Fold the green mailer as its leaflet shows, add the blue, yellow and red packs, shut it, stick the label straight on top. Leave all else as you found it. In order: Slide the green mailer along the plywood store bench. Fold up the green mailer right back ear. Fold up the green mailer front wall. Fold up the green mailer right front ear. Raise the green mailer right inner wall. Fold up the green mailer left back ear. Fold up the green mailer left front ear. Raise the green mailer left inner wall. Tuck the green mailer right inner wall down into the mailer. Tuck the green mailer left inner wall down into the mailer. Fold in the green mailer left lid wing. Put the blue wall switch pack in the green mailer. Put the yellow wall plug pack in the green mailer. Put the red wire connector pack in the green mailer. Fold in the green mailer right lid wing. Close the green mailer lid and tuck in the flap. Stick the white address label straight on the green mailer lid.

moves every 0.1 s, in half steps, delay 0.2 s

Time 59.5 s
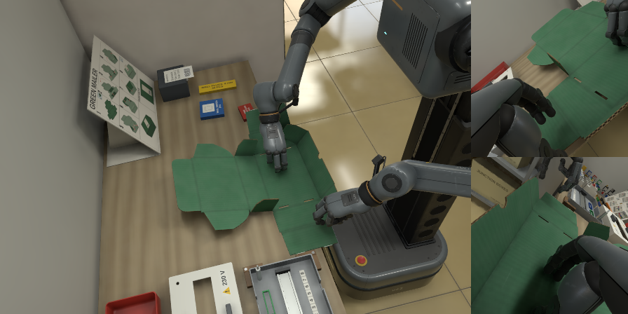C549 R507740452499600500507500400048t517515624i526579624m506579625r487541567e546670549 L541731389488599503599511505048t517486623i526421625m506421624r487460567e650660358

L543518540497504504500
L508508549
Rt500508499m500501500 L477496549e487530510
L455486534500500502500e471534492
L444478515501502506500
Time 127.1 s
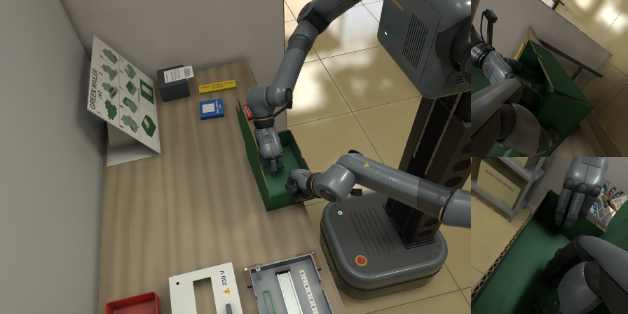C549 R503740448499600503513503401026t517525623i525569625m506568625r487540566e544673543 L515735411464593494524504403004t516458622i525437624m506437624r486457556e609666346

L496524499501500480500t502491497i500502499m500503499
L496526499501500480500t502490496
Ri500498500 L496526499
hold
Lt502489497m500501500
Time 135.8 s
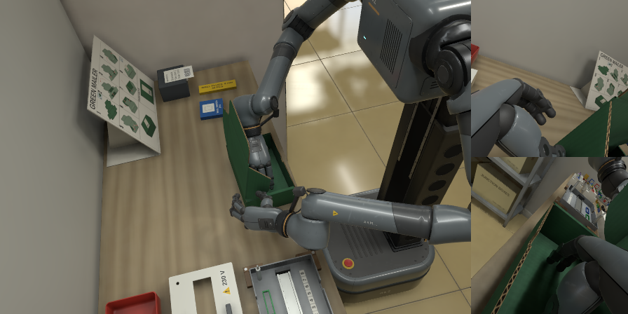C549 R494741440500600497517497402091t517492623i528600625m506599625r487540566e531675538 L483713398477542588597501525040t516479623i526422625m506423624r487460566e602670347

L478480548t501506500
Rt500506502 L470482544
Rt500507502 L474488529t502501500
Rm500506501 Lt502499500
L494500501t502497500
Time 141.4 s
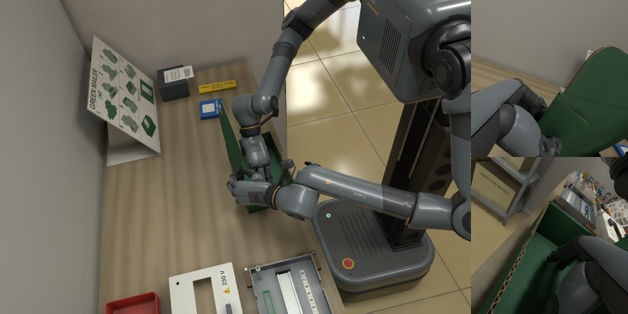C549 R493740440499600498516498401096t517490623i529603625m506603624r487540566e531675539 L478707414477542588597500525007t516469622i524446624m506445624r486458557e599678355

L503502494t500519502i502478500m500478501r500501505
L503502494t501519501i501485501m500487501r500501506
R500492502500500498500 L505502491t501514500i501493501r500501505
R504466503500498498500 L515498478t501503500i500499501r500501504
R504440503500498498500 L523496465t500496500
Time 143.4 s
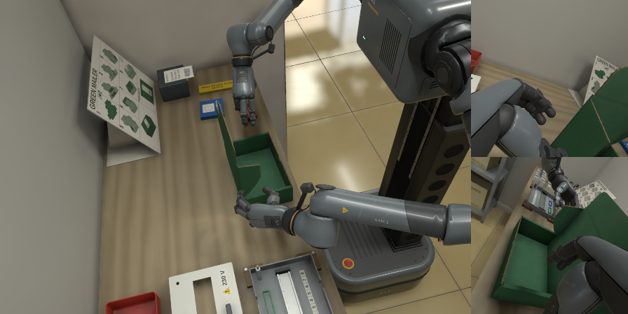C549 R487704475500600496490496401096t517490623i529603625m506603624r487540566e543652569 L487706396478542588597501524045t517484623i526422625m506422624r487460566e606662342

hold
R504500503 L502498502
hold
L502500500
hold
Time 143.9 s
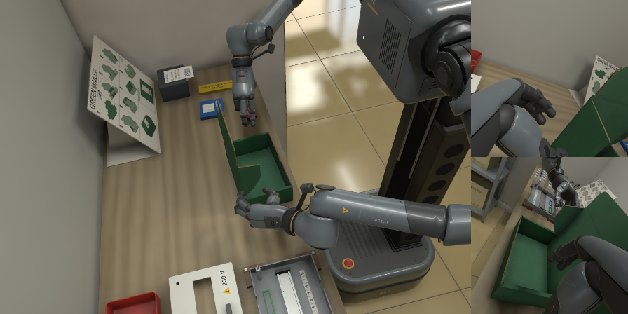C549 R487705475500600497491497401096t517490623i529603625m506603624r487540566e543652569 L487706396478542588597501525045t517484623i526422625m506422624r487460566e606662342

R500500500500502500500
hold
Rt500499500i500503499m500501500
Rt500491497i501511495m500507498r500500509
Rt500482492i502518491m500517492r499515534
Rt500477486i503523484m500520489r496557547
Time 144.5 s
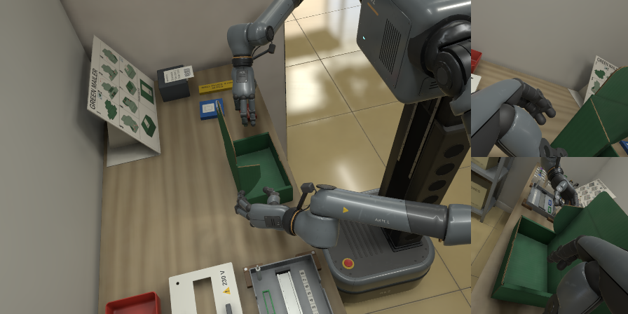C549 R488705475500600497490497401096t517490623i529603625m506603624r487540566e543652570 L487706396478542588597500525045t517484623i526422625m506422624r487460566e606662342

Rt500482488m500519487r493585528
Rt500490492i501511490m500513490r494569505
Rt500496495i501505494r497535491
Rr498515492
hold
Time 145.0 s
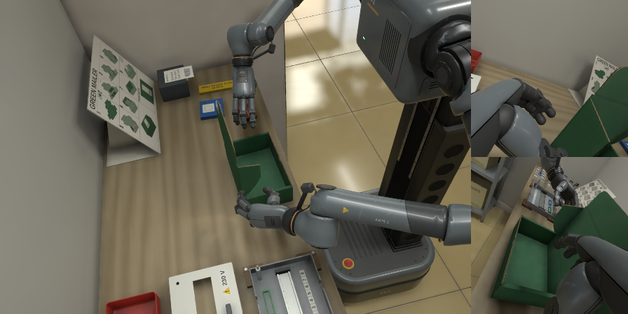C549 R488705475500600497490497401096t516465609i532628609m506628610r481616612e543652570 L487706396478542588597500525045t517484623i526422625m506422624r487460566e606662342

hold
Lt499505501i501494501m500497501r500501503
Lt499515502i501485502m500488502r500501519
Lt500523499i502476499m500478501r499479546
Lt501523497i502479497m500476499r496445551
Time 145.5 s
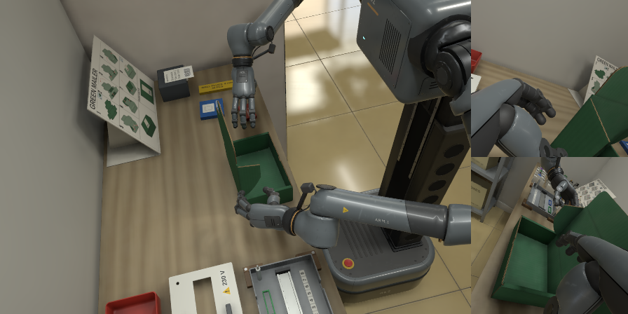C549 R488705475500600497490497401096t516464607i532630606m506631608r480631604e543652570 L487706396478542588597500525046t517484623i526422625m506422624r487460566e606662342

Lm500482498r495439534
Lm500491499r496453508
Lr498482498
Lr499491498
hold
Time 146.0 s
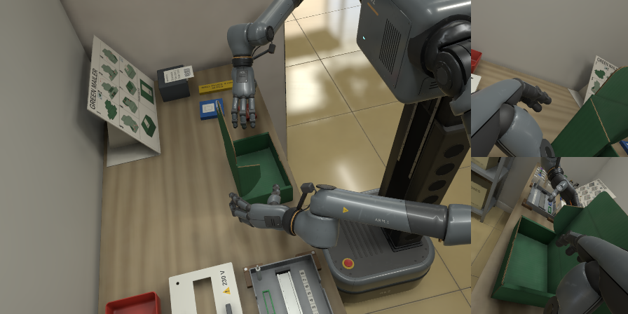C549 R488705475500600497490497401096t516464607i532630606m506631608r479631604e543652570 L487706396478542588597500525096t517512622i529395623m506394625r483402623e606662342

hold
hold
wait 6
R495508524500514500500t500505504i499494505m500495505r501494505 L509496479490508503500t500488502i499510501m500506500r500505500
R488520549502530500500t500509508i499489509m500489509r501488509 L516492458479518507500t500482502i498516501m500511500r501511500
R484524558502538500500t500512509i499489509m500488509r501488510 L517492462475522509500t500483501i499515501m500512500r501511500
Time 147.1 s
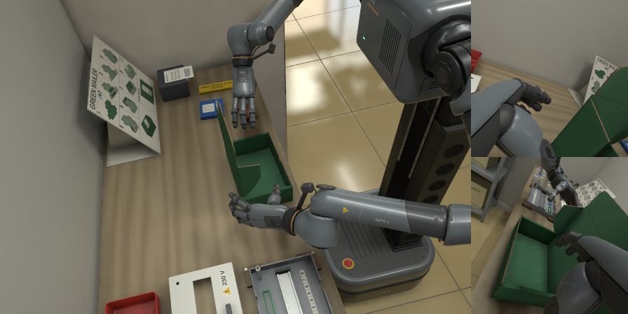C549 R488705475500600497490497401096t516464607i532630606m506631608r479631604e543652570 L487706396478542588597500525096t517513622i529394623m506393625r482393621e606662342

R483524556500538500500i499490508m500494504r501493506 L515496478473524509500t500487500i499512500m500512500r501511500
R477526553500536500500t500502502i500496503m500495504r500495503 L512500487473524509500t500488500i499513500m500512500r501511500
R469528552502536500500i500497502r500497502 L509502489473522509500t499492500i499512500m500512500r501511500
R461526549502536500500i500498501m500497502 L509502491473522509500t499492500i500505500m500512500r501511500
R458524545502538500500t501500500 L509500495473524509500t500496500i500504500m500510500r501511500
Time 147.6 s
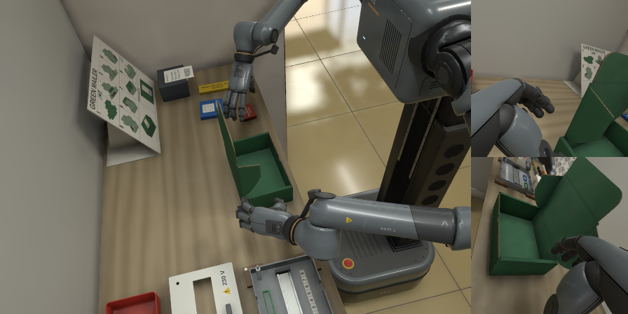C549 R483710489500600497459497409096t517476616i530616617m506619617r481618615e554649575 L491705388490560579599511504061t517491624i527416625m506410625r483409621e607659340

R452522540502538500500t500502500 L508502497473524509500t500497500i500502500m500505500r500505500
R447520537500536500500t500503500 L510504497475524509500i500503500m500501500r500504500
R447516535500536500500t500501501i500499501m500499501 L510504497475522509500t501487498i499508499m500503499
R451512536502536498500t500508503i500495502m500497501 L510504499473522509500t500498500i500502500m500501500
R455510536502536498500t500501500i500501500m500500501 L510502499472524511500t500502500i500498500m500501500
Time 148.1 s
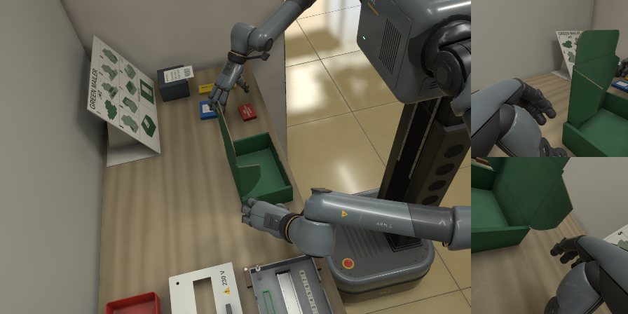C549 R472716500499600498432498426096t517476617i530615618m506616619r481616616e557655573 L494706386499577564597517481044t517483624i526424625m506423625r485422621e604656337

R459510537502536500500i500502499m500501499 L510502499472524511500
R461510537502536502500 L512504500473522509500
R463510538502536500500 L512504500475522509500
R463514538502538500500 L515504494475524509500
R465520538502536500500 L518506488473524509500
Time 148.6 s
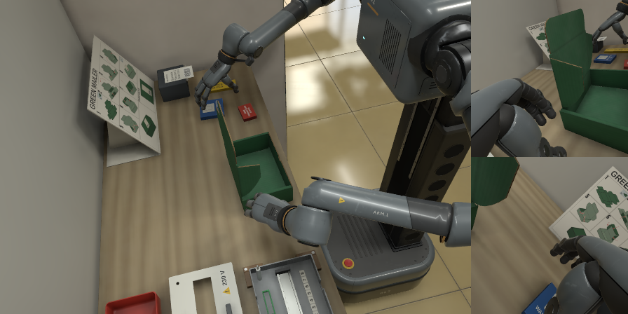C549 R459720510500600499411499454096t517479617i530615618m506616620r481616616e557663568 L497708385503591542588517457041t517482623i526425625m506424625r485424621e602651335

R469538538502534500500 L520506484473522509500
R474548533502530500500 L524506485475522509500
R484536518500518500500 L524506487473522509500
R495512505500506500500 L519506490475522509500
L511504495485514504500
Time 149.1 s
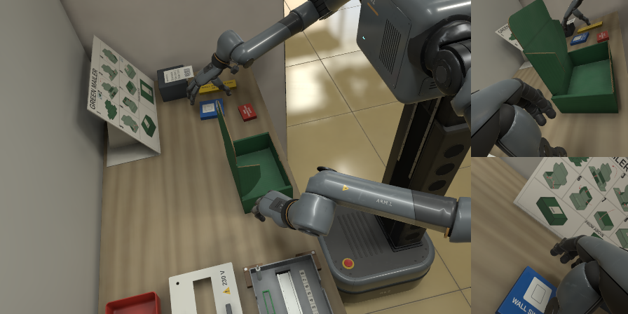C549 R450726520500600500401500486096t517479617i530615618m506616619r481616616e555671561 L501709381501599517576510435042t517482623i526424625m506424625r485424621e602645333

R502500500
hold
hold
hold
R500520498t500502502i500497502m500498502r500496502
R500538498t500504503i499495503m500496503r501494503
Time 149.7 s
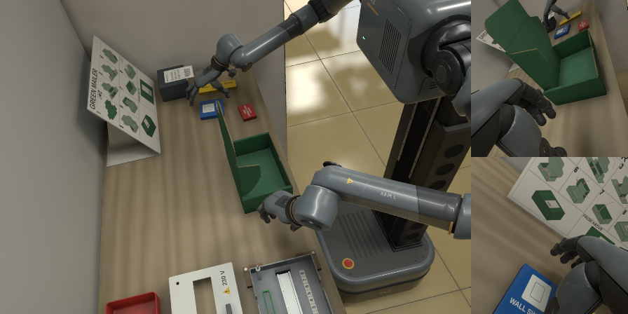C549 R448729522500600500400500491096t517479617i530615618m506616619r481616616e555672560 L505711379498600503567503425042t517482623i526424625m506424625r485424621e602643332

R500540498t500505503m500495503
R498532498t500500499i499495503m500495503r500495503
R500528500t500497498i499495503m500495503r500496502
R502524500t500498499i499495503m500495502r500496502
R502514500t500504502i499495502m500494501r500495501
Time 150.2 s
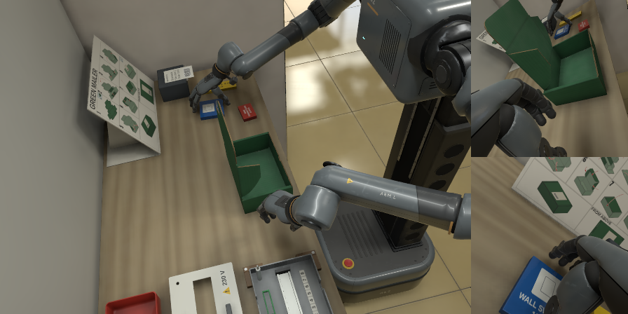C549 R448737521500600500400500491096t517482620i530610621m506611622r482610619e555675557 L505711379498600503567503426042t517482623i526424625m506424625r485424621e602643332

R500504500t500505503i500496501m500495500
Rt500506503i500497501m500495500r500495500
Rt500505502i500496500m500495500r500495500
Rt500506502i499494500m500494500r500495500
Rm500494500r500495500
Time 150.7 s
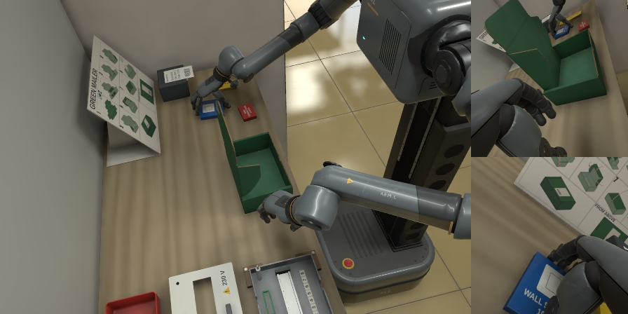C549 R448741521500600500400500491096t517484621i529603624m506603624r482603621e555676556 L505711379498600503567503426042t517482623i526424625m506424625r485424621e602643332

Rt500504501i499494500m500495500r500495500
R500500500t500508501i499494500m500494500r500495500
Rt500504501i499494500m500495500r500495500
Rt500508502i500498501m500499500r500499500
Rt500514503i500496501m500499500r500499500
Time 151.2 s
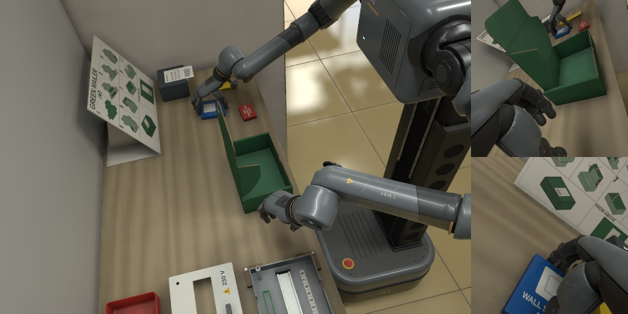C549 R448741521500600500400500491088t517491623i528595624m506595624r483595621e555676556 L505711379498600503567503426042t517482623i526424625m506424625r485424621e602643332

Rt500519503i500494501m500498500r500498500
Rt500517503i499492501m500496500
Rt500515503
Rm500495500
hold
R500498500
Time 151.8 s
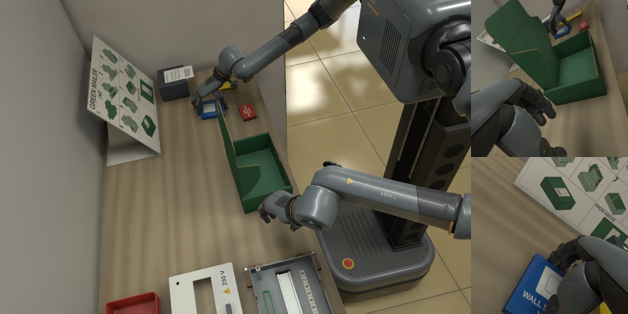C549 R448741521500600500400500491086t517493624i528595625m506595624r483595621e555676556 L505711379498600503567503426042t517482623i526424625m506424625r485424621e602643332

R500484500
R500464498500498502500
R509436489500492502500
R523418479500484500500
R539428467500474498500
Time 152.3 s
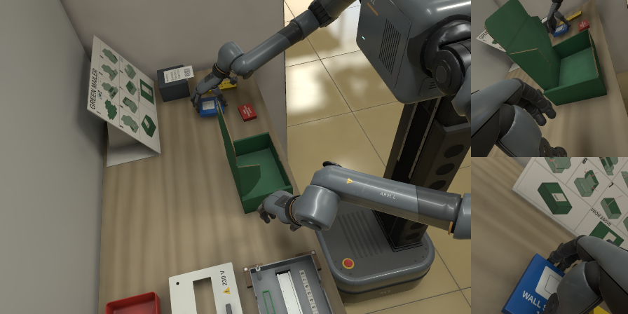C549 R448737521500600500400500490086t517493624i528595625m506595624r483595621e555675557 L504711379498600503567503426042t517482623i526424625m506424625r485424621e602643332

R550452456500466498500
R561476453500462500500
R568490456500462500500
R583498468500464500500
R594502476500466500500
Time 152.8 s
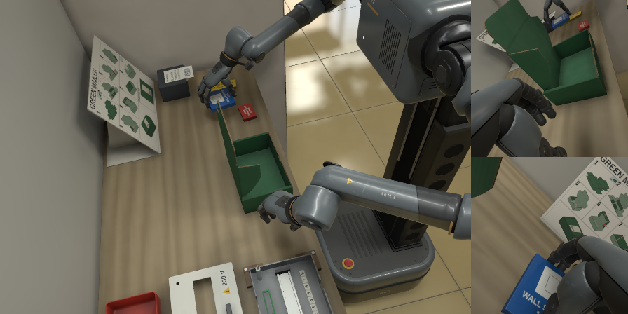C549 R461722511499600500407500463086t517493624i528595625m506595624r483595621e559666566 L505711379498600503567503426042t517482623i526424625m506424625r485424621e602643332

R594502478500466498500
R583498470498464498500
R560492457498464500500
R539490445500464498500
R523488434500462498500
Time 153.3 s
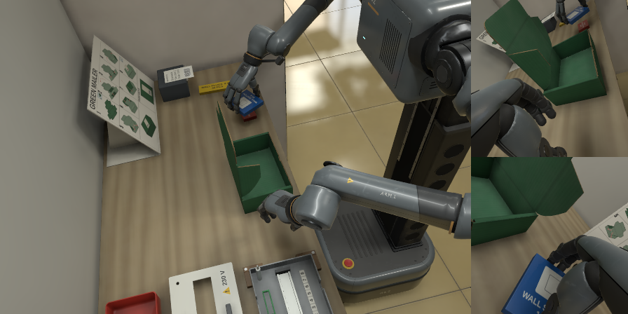C549 R484721503499600500425500434086t517493624i528595625m506595624r483595621e570656574 L505710379498600503567503425042t517482623i526424625m506424625r485424621e602643332

R515486429500462500500
R510484427500464500500
R508486424498464498500
R506488424498462498500
R502490422500462500500
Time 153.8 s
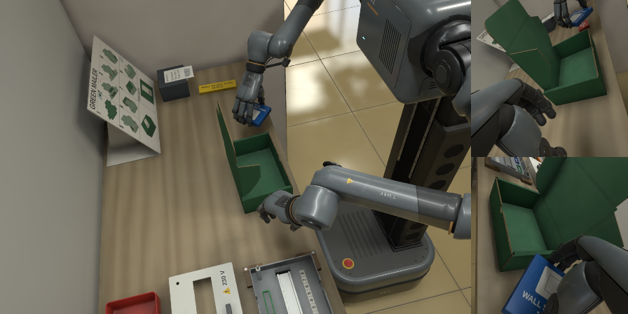C549 R490718484499600501452500413085t517493624i528595625m506595624r483595621e559655574 L505711379498600503567503426042t517482623i526424625m506424625r485424621e602643332

R500492421500464500500
R500494421498464500500
R500500421498464500500
R500506421500464500500t500514502r500496501
R498514419500464500500
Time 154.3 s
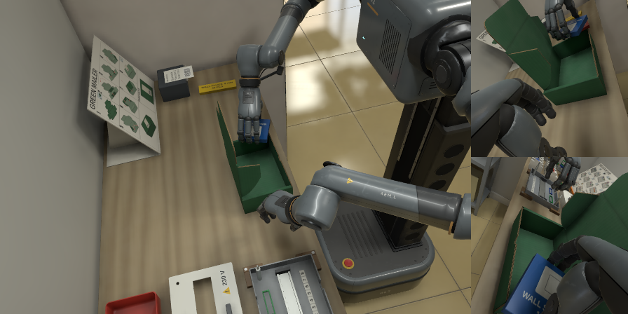C549 R490716465500600501481501402085t517493624i528595625m506595624r483595621e541661563 L505711379498600503567503426042t517482623i526424625m506424625r485424621e602643332

R498526419498464500500
R497550427498466500500
R498568437498472500500r500498500
R499570462500484500500
R500558484500494502500
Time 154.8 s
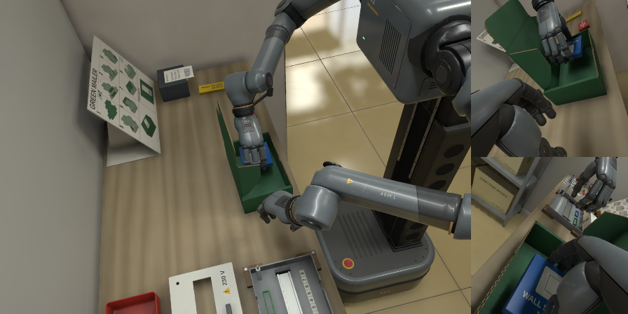C549 R490725443500600501518501402085t517493623i528594625m506595624r483595621e526667545 L505711379498600503567503426042t517482623i526424625m506424625r485424621e602643332

R500540498
R502530502
R500524502
R500522502
R500512500
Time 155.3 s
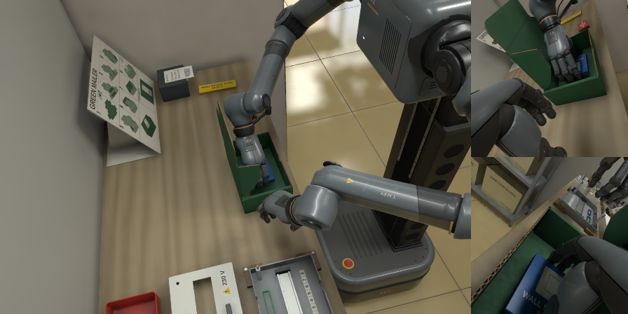C549 R490738439500600500523500403085t517493623i528594625m506595624r483595621e525671536 L505711379498600503567503426042t517482623i526424625m506424625r485424621e602643332

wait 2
Rt500510502i500494501m500497501
Rt500503501i500498500m500499500r500499500
R500498500t500499500i500501500m500501500r500501500
R500494500t500499500r500502500
R500476500i500502500m500502500r500502500
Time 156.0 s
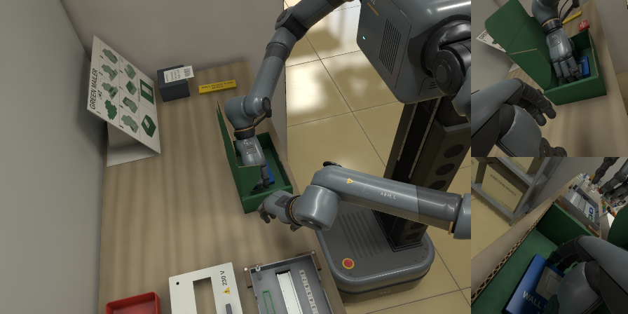C549 R490740439500600501523501403087t516491623i528595625m506595625r483595621e526672536 L505711379498600503567503426042t517482623i526424625m506424625r485424621e602643332

R500460500t500499500i500502500m500503500r500503500
R500470500t501496499i501507500m500507500r499507500
Rt501494497i501510498m500511499r499510500
Rt500496498
Rt500498500
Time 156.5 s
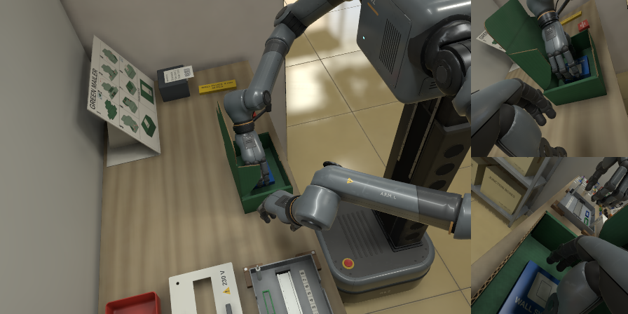C549 R490734439499600500523500403096t517488622i529602625m506601625r482602621e525670537 L505711379498600503567503426042t517482623i526424625m506424625r485424621e602643332

R500492502t500501501i500498501m500495501r500497500
R505456511500506500500t500507503i499493501m500489501r501490500
R511422522500514500500t500513502i499491500r501488500
R513424538500524500500t500512501i500497499m500495500r500495500
R512446550500532500500t500506500i500499499m500495500r500495500
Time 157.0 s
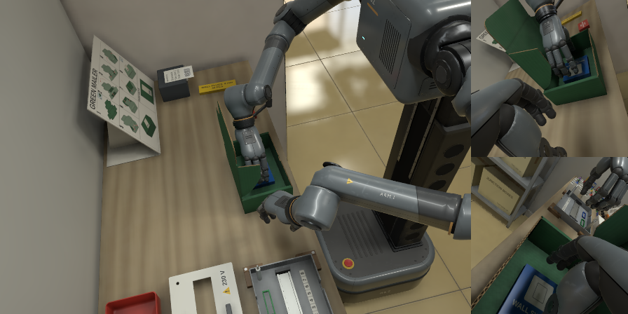C549 R490728440499600500520500402093t517490623i528598626m506600625r483601621e525669539 L504711379498600503567503426042t517482623i526424625m506424625r485424621e602643332

R509470554500536498500t500501500m500499500
R505486553500536498500t500506501i500494501m500496500
R503496553500536500500t500501500i500498500m500498500
R501502553500536500500
R501506553500536500500
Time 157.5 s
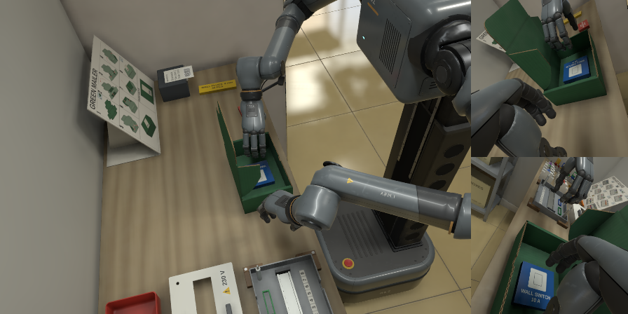C549 R493717452500600500493500400079t517499624i528594625m506595625r483594621e535665554 L505711379498600503567503426042t517482623i526424625m506424625r485424621e602643332

R497506554502536500500i500501500
R492504558502538500500
R486500559500536500500
R476490559500536500500
R468478560502536500500
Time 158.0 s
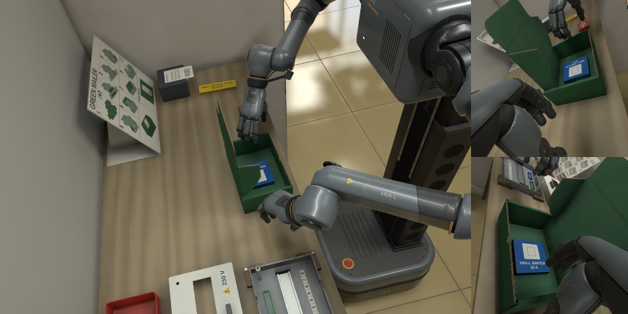C549 R492718468500600500455500411078t517500623i528593625m506594625r483594621e549664564 L505711379498600503567503426042t517482623i526424625m506424625r485424621e602643332

R465470564502536500500
R468470562500536500500
R474474561500536500500
R478476558500538500500
R483480556502536500500
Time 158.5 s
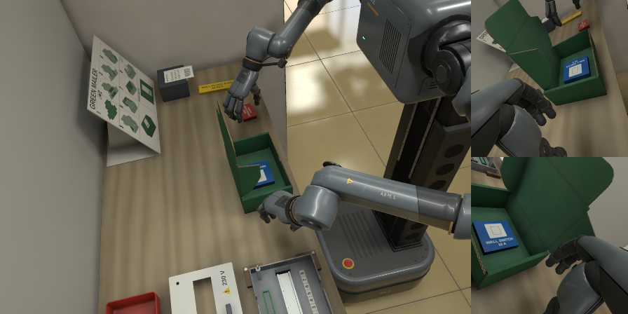C549 R484712484500600500430500428078t517500623i528593625m506594625r483594621e558660570 L505711379498600503567503426042t517482623i526424625m506424625r485424621e602643332

R485484554502536500500
R487486555500536500500
R489490555500536500500
R482500546502536500500
R475510539502538500500
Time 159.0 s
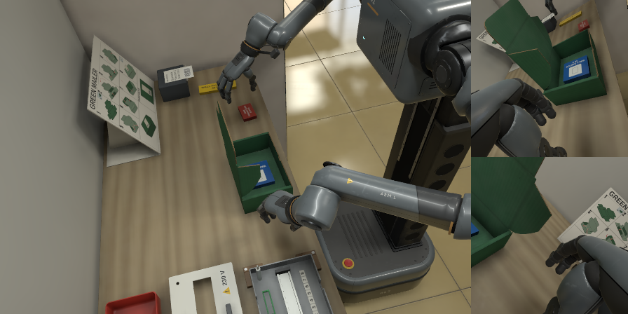C549 R479706500500600500409500460078t517500623i528593625m506594625r483594621e566659573 L505711379498600503567503426042t517482623i526424625m506424625r485424621e602643332

R467518534502538500500
R468522532500536500500
R468524532500536500500
R471524535502536500500
R475524537502536500500
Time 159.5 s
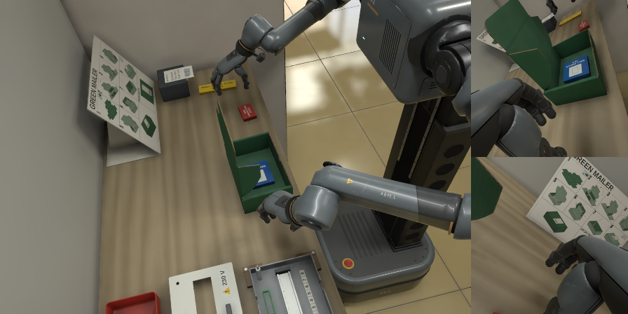C549 R472709510500600500400500490078t517500623i528593625m506594625r483594621e568665569 L505711379498600503567503426042t517482623i526424625m506424625r485424621e602643332

R475522539500536500500
R478520542500536500500
R480520544500536500500
R484518542502536500500
R488516543502536500500
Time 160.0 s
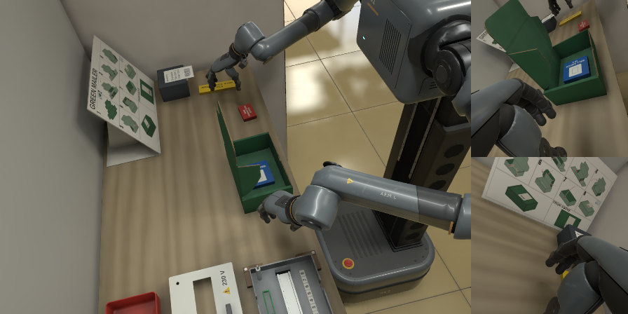C549 R464716522500600500404500528078t517500623i528593625m506594625r483594621e566672562 L505711379498600503567503426042t517482623i526424625m506424625r485424621e602643332

R488512543500536500500
R487510541500538500500
R487508537502538500500
R487508537502536500500
R487506535500536500500
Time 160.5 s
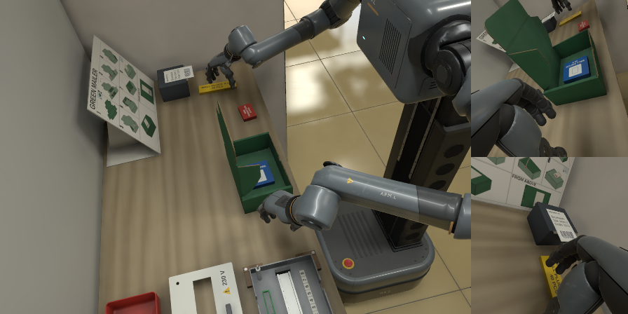C549 R461720533500600500420500559078t517500623i528593625m506594625r483594621e564677557 L505711379498600503567503426042t517482623i526424625m506424625r485424621e602643332

R487506535500536500500
R488506533502536500500e474506484
R486506532502536500500
R486508532500536500500
R486508530500536500500
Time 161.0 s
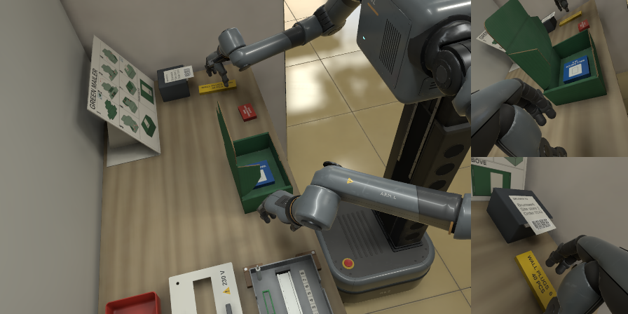C549 R457721542500600500442500581078t517500623i528593625m506594625r483594621e558680551 L505711379498600503567503426042t517482623i526424625m506424625r485424621e602643332

R488510531500536500500
R488516531500536500500
R486528530500536500500
R486536526502532500500
R492526517502520500500
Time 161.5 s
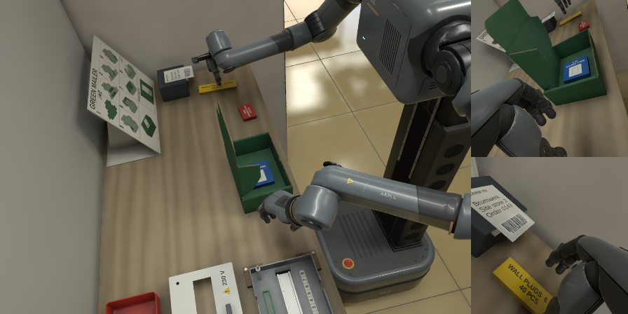C549 R453725551500600500476500597078t517500623i528593625m506594625r483594621e550681545 L505711379498600503567503426042t517482623i526424625m506424625r485424621e602643332

hold
R502500500
hold
hold
hold
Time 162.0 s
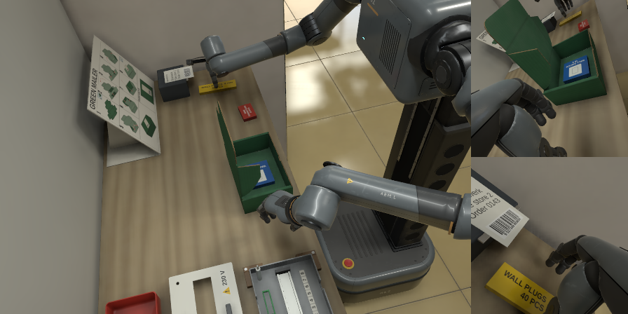C549 R452729554499600500488500599078t517500623i528593625m506594625r483594621e545682541 L505711379498600503567503426042t517482623i526424625m506424625r485424621e602643332

R496520501t500506500i500495500m500495500r500495500
R496540501498498498500
R498542500t500506500m500495500r500495500
R498534500t500506500i500495500m500495500r500495500
R498530500t500505500m500495500r500495500
